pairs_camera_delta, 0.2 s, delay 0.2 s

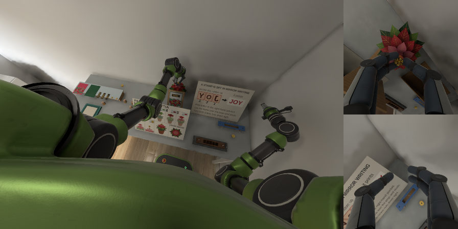R 599 -22 721, 48 -18 86, 52 85 -11, 29, tips 0 -24 146, 12 22 147, -12 23 147. L 59 -268 963, -3 41 91, 87 -44 22, 6, tips 0 11 143, 12 -12 146, -12 -11 145. Base. Camera 954, 0 -43 -90

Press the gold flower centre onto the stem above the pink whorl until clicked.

R: position x=+1 y=-1 z=+1 rotation rx=-0.1 ry=+0.0 rz=+0.0 grip=-1 thumb thumb_x=+0 thumb_y=+0 thumb_z=+0 index index_x=+0 index_y=+0 index_z=+0 middle middle_x=+0 middle_y=+0 middle_z=+0 | L: position x=-1 y=+7 z=+12 rotation rx=-0.4 ry=-0.1 rz=+0.1 grip=-6 thumb thumb_x=+0 thumb_y=-22 thumb_z=-11 index index_x=+0 index_y=+20 index_z=-8 middle middle_x=+0 middle_y=+18 middle_z=-8 | base forward=+0 left=+0 turn_left=+0.0
